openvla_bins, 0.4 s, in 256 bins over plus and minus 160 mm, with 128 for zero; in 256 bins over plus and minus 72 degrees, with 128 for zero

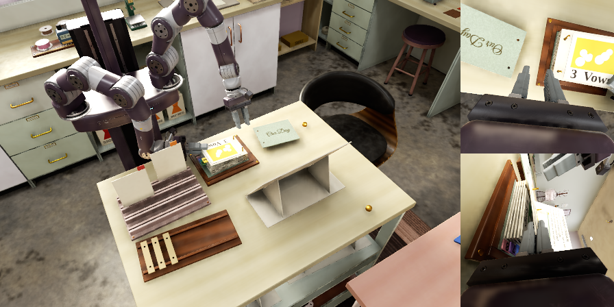R -101 -21 1322, 100 -1 2, 1 -71 -70, 7. L 50 -122 1356, 24 87 44, -88 39 -28, 30. Base. Camera 1011, -6 -68 -73

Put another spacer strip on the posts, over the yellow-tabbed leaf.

107 130 129 128 128 128 60 106 162 93 128 130 126 82 128 128 128
